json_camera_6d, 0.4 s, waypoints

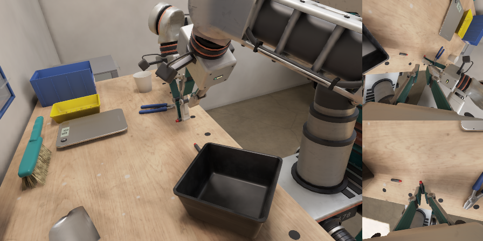R 6 -19 733, 17 93 33, -57 -19 80, 11. L 22 -58 563, -13 38 92, -44 -85 29, 22. Camera 404, -11 -86 -50
{"right": {"position": [0.006, -0.019, 0.733], "rotation": [-0.808, 0.322, -0.494, -0.565, -0.186, 0.804], "gripper": 0.011}, "left": {"position": [0.022, -0.058, 0.563], "rotation": [-0.888, 0.369, -0.274, -0.442, -0.850, 0.287], "gripper": 0.022}}

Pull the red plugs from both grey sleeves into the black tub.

{"right": {"position": [0.001, -0.047, 0.707], "rotation": [-0.308, 0.094, -0.947, -0.916, 0.240, 0.321], "gripper": 0.000}, "left": {"position": [0.012, -0.068, 0.592], "rotation": [-0.920, 0.304, -0.247, -0.366, -0.893, 0.262], "gripper": 0.022}}
